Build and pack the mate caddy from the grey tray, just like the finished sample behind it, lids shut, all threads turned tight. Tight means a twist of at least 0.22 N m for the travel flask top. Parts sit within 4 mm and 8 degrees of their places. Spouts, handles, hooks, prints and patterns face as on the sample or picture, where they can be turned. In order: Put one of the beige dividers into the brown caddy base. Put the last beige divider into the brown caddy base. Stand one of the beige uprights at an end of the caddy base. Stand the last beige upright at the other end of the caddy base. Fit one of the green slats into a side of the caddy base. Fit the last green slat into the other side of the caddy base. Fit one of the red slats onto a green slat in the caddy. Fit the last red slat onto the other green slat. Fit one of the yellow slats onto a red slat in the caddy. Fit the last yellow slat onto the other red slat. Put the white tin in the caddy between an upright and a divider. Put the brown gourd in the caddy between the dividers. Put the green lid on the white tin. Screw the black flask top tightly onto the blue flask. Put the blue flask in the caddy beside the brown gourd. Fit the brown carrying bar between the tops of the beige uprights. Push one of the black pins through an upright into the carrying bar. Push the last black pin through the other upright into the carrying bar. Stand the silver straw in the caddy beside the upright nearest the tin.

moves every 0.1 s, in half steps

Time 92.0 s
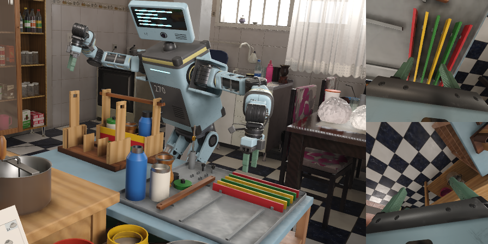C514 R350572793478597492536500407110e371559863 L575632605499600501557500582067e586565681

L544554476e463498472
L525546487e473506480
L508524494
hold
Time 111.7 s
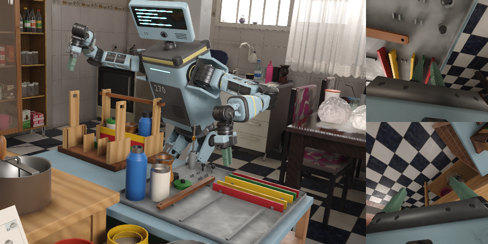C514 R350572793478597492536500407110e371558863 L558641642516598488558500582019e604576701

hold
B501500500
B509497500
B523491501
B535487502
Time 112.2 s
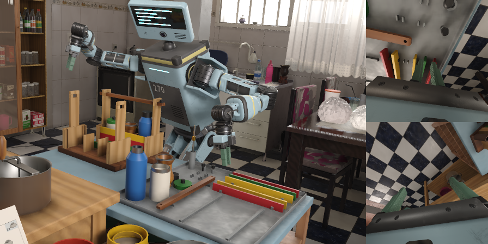C514 R347571792477597492537500407110e367558861 L555641640516598488558501582019e600576700

B539485502
B533487501
B519493500
hold
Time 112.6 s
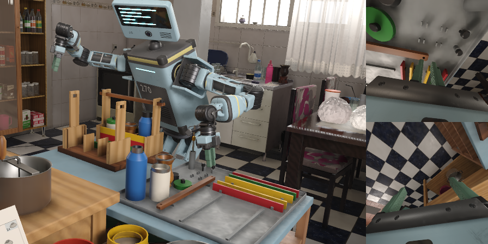C514 R330573785478597492537500407110e353558855 L539641635517598488558500582019e586576695

hold
hold
hold
hold
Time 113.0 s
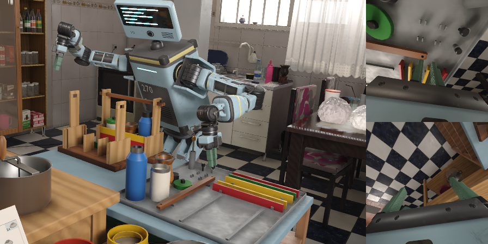C514 R333572786478597492537500407110e353558855 L541641635516598488558500582019e587576695

hold
hold
L515496494500500500505
L531492488
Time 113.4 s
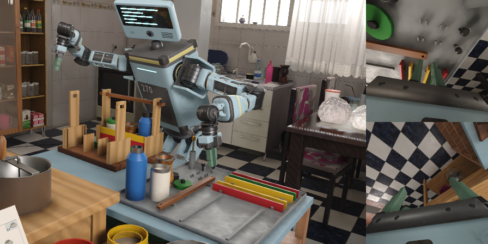C514 R333572786478597492537500407110e353558855 L542640635516598488558500582024e587576696

L552486483499500498500
L572480477
L583476471498500497500e513508525
L587474471e511508522
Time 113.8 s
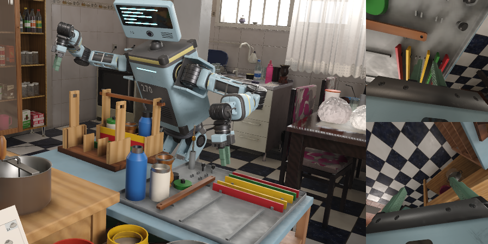C514 R332572786478597492537500407110e353558856 L556636630517598487558500582024e590577701

L589476470498498497500e508502514
L589480470e505502511
L584490470498500497500
L576502473
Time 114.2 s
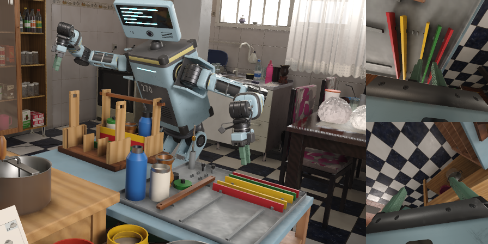C514 R332572786478597492537500407110e353558856 L575632623518597486557501582024e591577703

L562520476
L547534479498500497500
L530540487
L517536493e496512498
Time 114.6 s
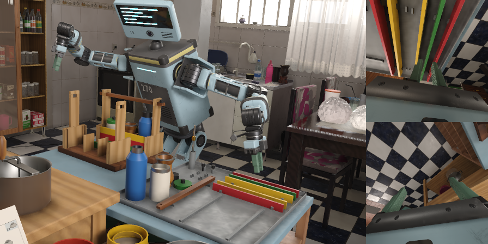C514 R332572786478597492537500407110e353558856 L586639619520597486557500582024e590577702

L507522495e497508500
Le499502498
hold
hold
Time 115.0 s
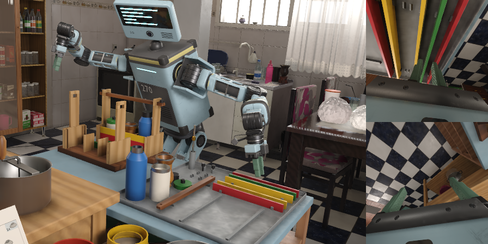C514 R332572786478597492537500407110e353558855 L586642618520597485557501582024e590578701

L503512500
L507526500
L508536497
L508540494
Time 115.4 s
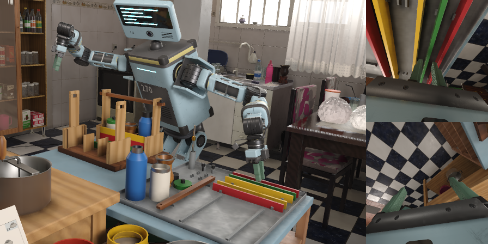C514 R332572786478597492537500407110e353558855 L588648618520597485557500582024e589578701

L507534495
L505524497
L503512498
hold
